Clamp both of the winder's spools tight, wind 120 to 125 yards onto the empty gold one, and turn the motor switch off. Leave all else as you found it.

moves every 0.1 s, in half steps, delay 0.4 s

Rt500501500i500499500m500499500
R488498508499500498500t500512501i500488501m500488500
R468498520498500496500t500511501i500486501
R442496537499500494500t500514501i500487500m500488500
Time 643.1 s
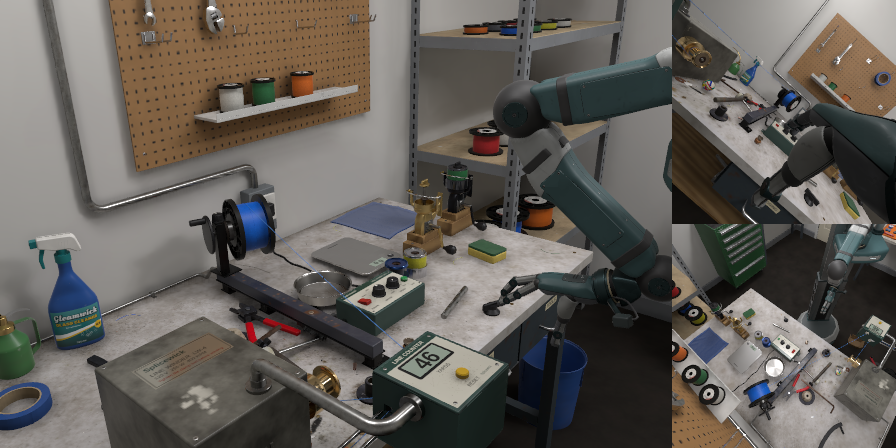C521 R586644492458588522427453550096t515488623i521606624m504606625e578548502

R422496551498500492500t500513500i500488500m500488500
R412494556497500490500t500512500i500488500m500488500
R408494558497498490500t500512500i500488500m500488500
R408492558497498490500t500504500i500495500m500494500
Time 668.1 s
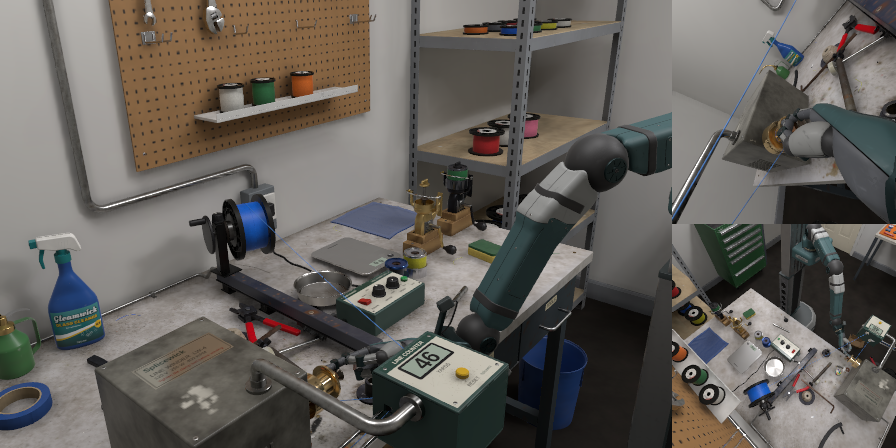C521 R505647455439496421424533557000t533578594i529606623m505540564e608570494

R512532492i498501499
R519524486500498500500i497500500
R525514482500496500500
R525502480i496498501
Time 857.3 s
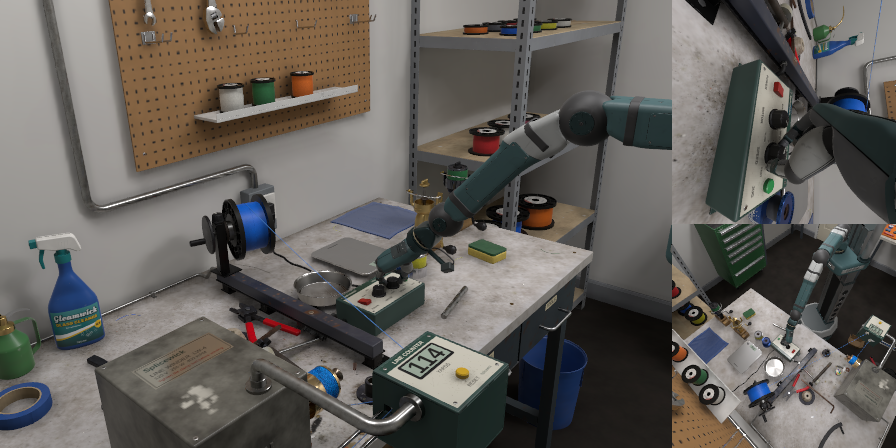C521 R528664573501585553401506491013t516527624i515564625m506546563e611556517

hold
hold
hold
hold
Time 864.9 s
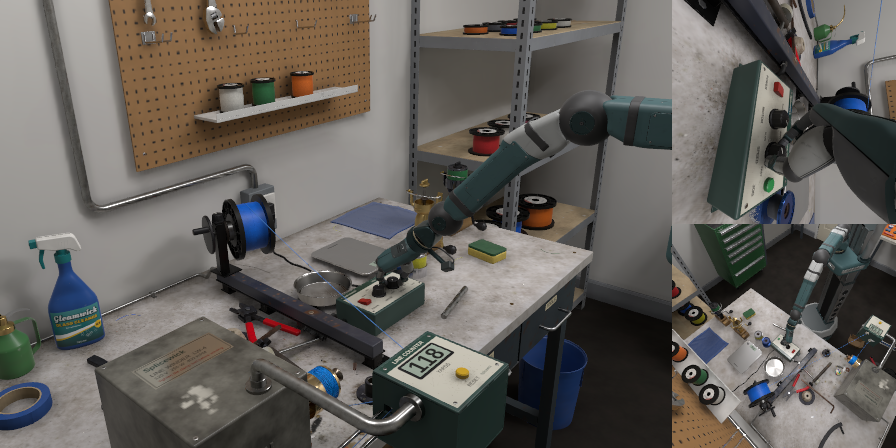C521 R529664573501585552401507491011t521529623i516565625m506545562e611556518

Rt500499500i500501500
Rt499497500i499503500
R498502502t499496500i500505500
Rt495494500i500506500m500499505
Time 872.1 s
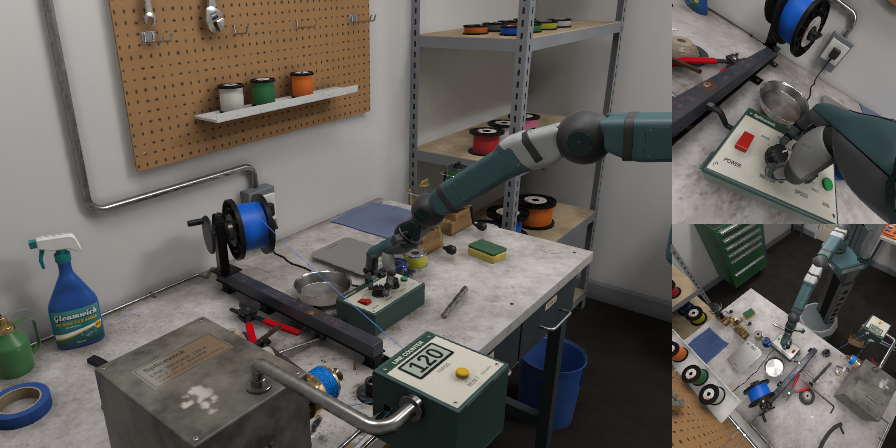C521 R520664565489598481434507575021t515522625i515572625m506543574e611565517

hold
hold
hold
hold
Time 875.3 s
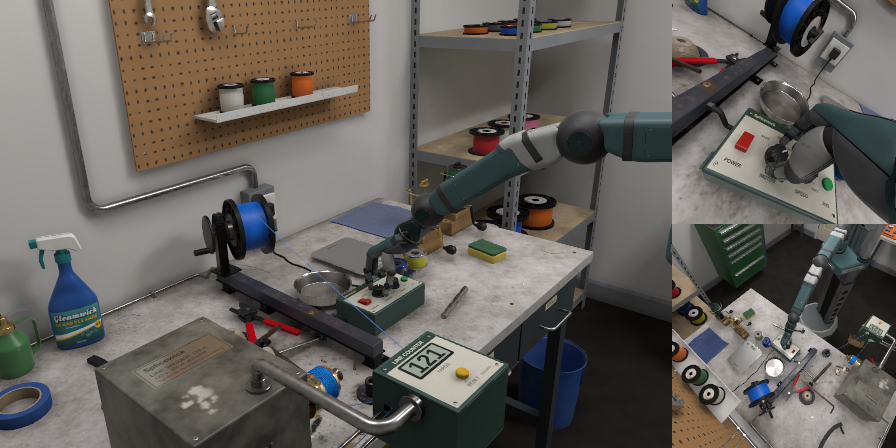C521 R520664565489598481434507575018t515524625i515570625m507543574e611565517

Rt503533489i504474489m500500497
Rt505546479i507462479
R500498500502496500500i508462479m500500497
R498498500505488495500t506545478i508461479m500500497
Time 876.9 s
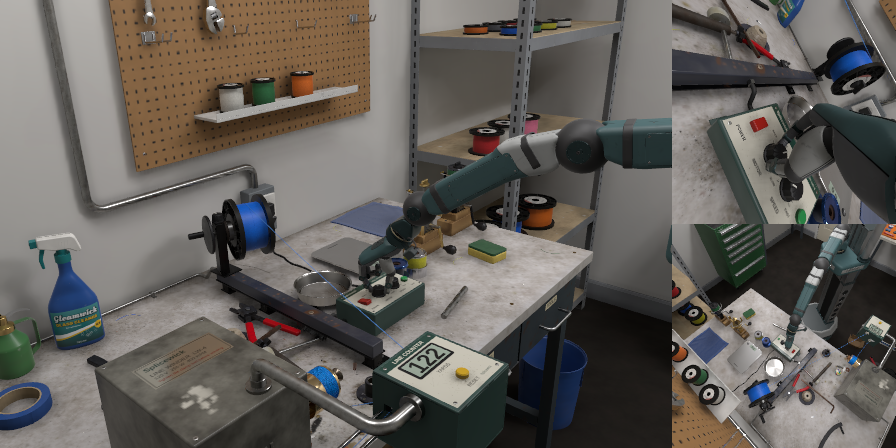C521 R519664564511598514404506528012t517527625i516564625m507544564e610568515

R500500498516480500500t501536485
hold
Rt502535486i506470486
hold
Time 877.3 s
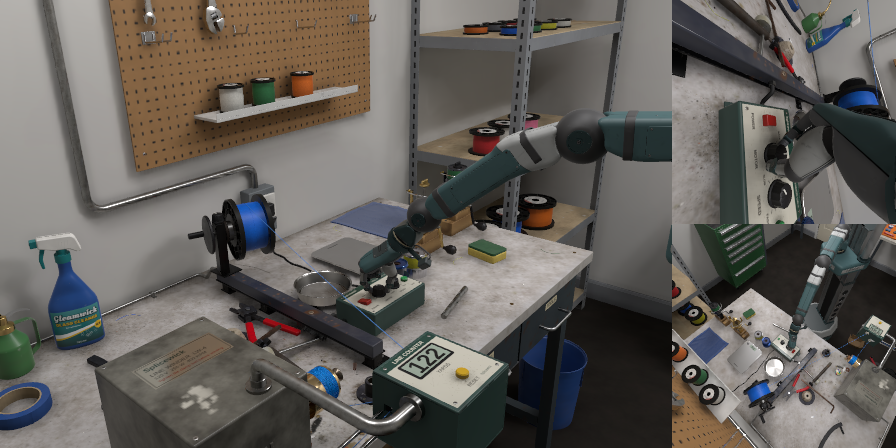C521 R519664564507593536400506502012t516527625i515564625m507545563e609563513

hold
Rt500522494i503482494
Rt500504499i501497499
Rt500498500i500502500
Rt500497499i500504500
Rt500494499i500507500m500500502
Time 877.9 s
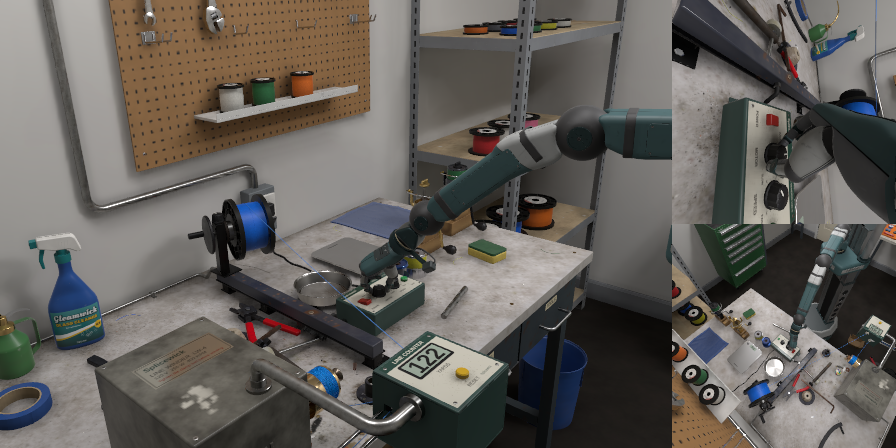C521 R519664564505591541400507496013t516527625i515564625m507545563e609562513

Rt499495499i500507500m500499506
Rt499498500i500504500
Rt500501500m499500506
R502492500t500502500m499500506
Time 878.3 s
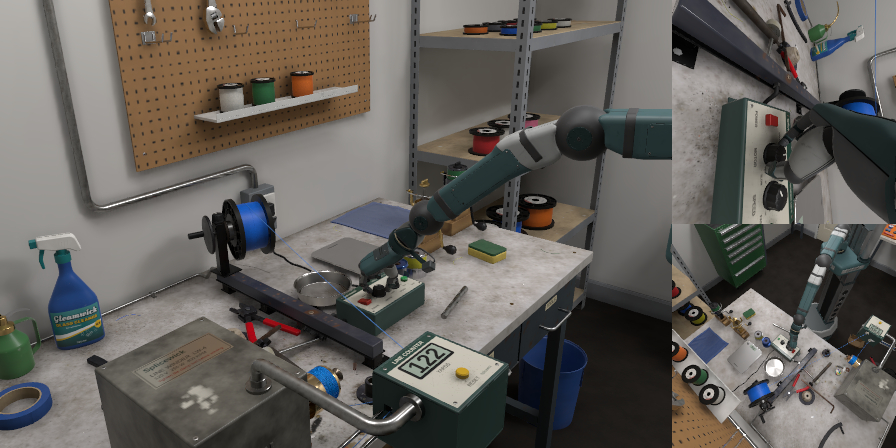C521 R519664564504591541400507496018t516523625i515567625m507545563e609562513

R502468500
R502444500500502502500
R508426497497508508500m500500502
R515414494494516519500
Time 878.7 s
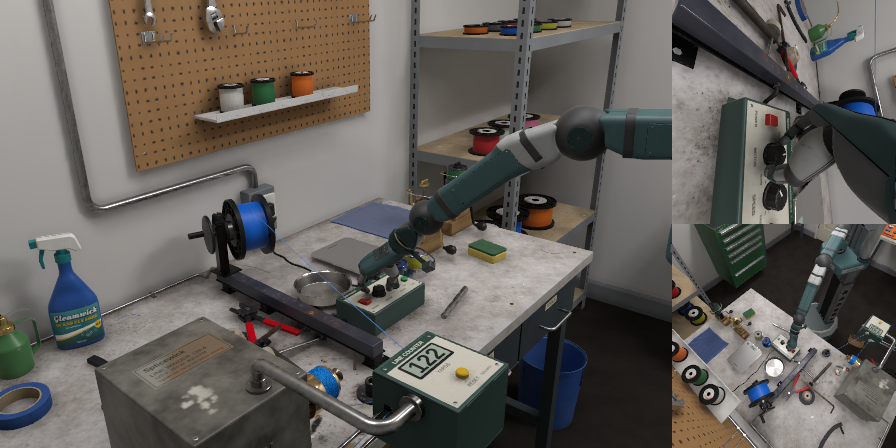C521 R519664564505591541400507496023t515520624i515572625m506544570e609562513

R525406491490526530500
R533406488487532538500
R537406487483532541500
R533416490485528538500
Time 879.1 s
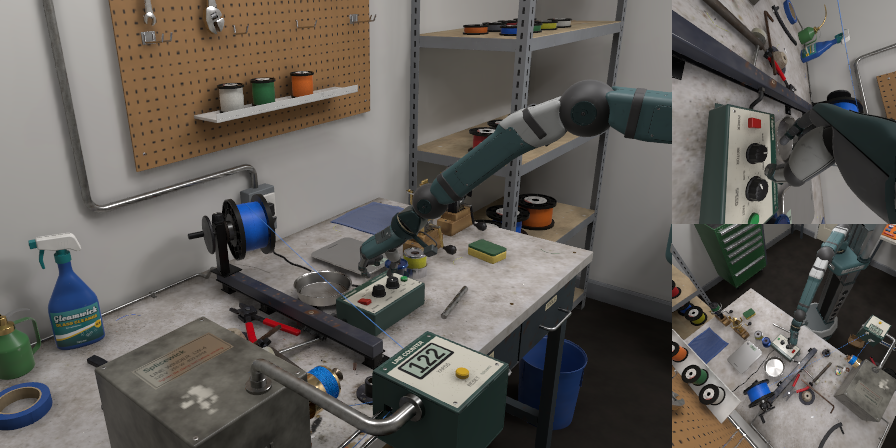C521 R520652563502592540400502500022t515521624i515572625m506543574e609551513

R525436493488520530500
R517460494490514519500
R508482497
R502496500498502502500
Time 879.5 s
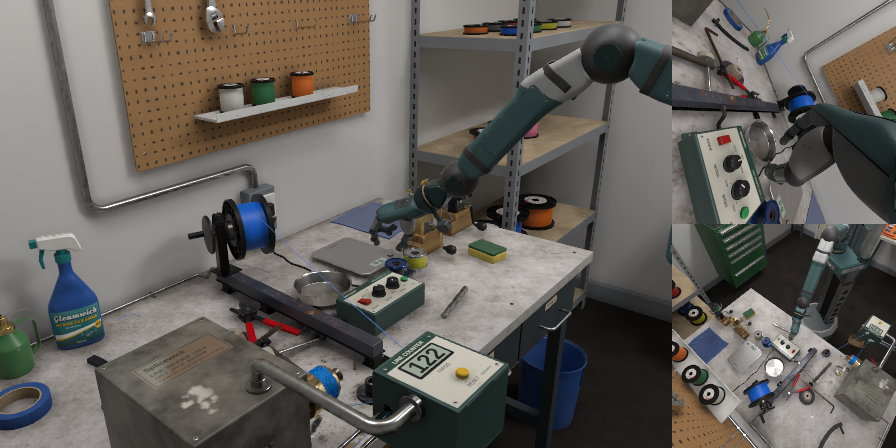C521 R526632560484593532406476523022t515521624i515572625m506543574e615528511

hold
hold
hold
hold
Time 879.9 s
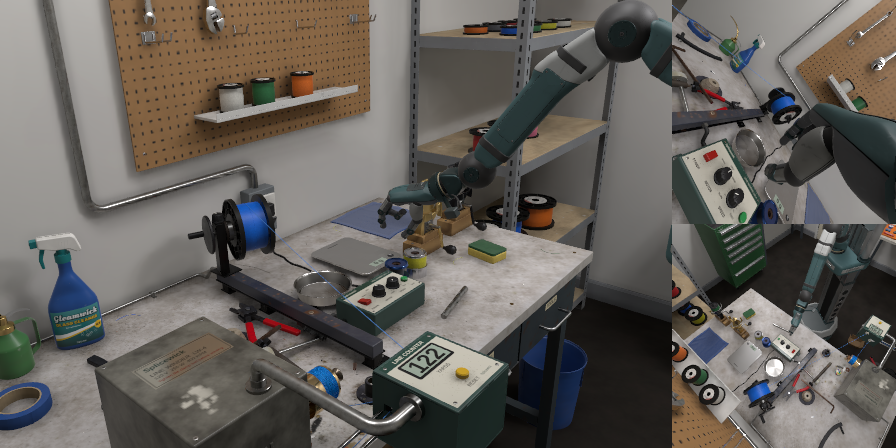C521 R529624559475592529412466532022t515521624i515572625m506543574e619519509

hold
hold
hold
hold
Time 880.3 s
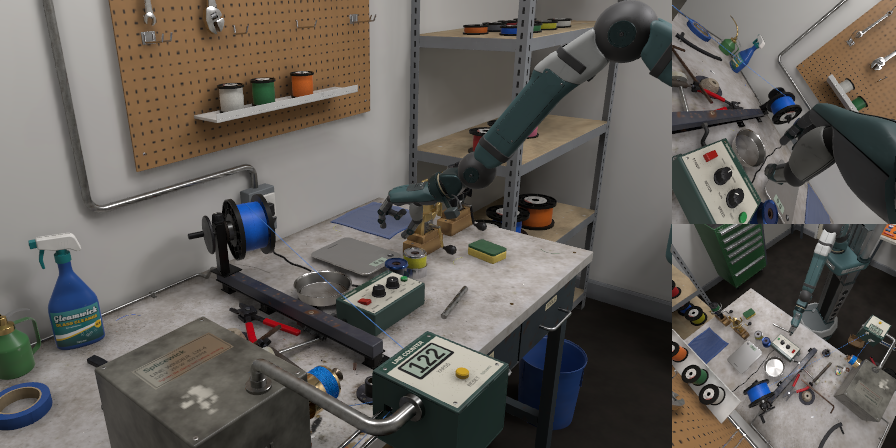C521 R529624559475592529412466532022t515521624i515572625m506543574e619519509

hold
hold
hold
hold
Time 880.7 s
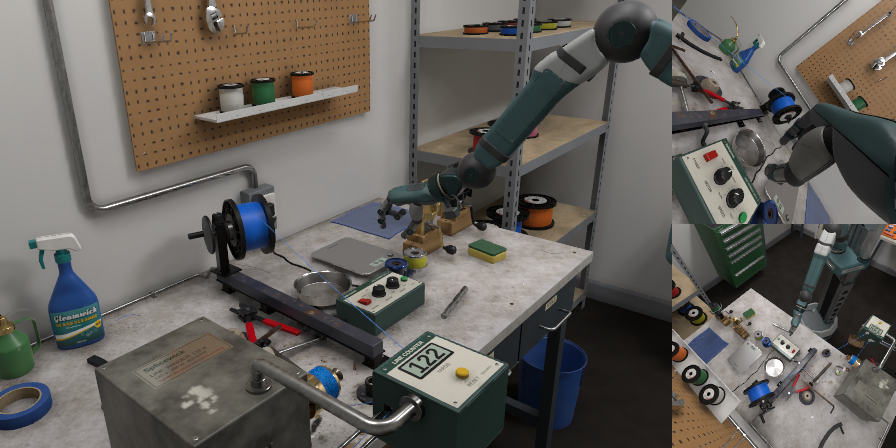C521 R529624559475592529412466532022t515521624i515572625m506543574e619519509

done
